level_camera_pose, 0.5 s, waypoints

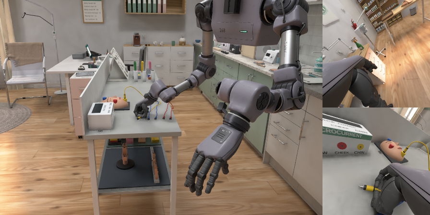R -117 561 1421, -11 98 -19, -72 6 69, 0, tips 16 36 108, 22 54 108, 5 44 73, -11 40 65, -27 37 58. L 122 375 555, 0 100 0, 84 0 55, 96, tips 15 12 123, 26 -105 124, 5 -106 125, -16 -106 122, -40 -102 103. Base. Camera 559, 0 33 94, 100 -1 0
R471640605489598481428506569000t500500500i500500500m500500500r500500500l500500500 L531594389500600500584500555096t500500500i500500500m500500500r500500500l500500500 B500500500

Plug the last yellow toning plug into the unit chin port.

R470630605489597479441510580000t501507498i500493497m500500494r500500494l500500496 L530594389
